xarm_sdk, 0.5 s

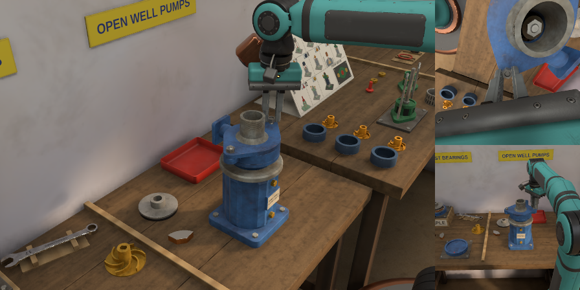R 495 -119 999, 0 0 -100, 96 29 0, 16. Camera 348 779 1480, 25 -81 -53, -96 -29 -1
arm.set_servo_cartesian([495.1, -119.5, 998.8, 179.8, -0.2, 106.8])
arm.set_gripper_position(124)

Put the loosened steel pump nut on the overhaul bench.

arm.set_servo_cartesian([494.9, -119.1, 999.9, 180.0, 0.1, 174.2])
arm.set_gripper_position(0)
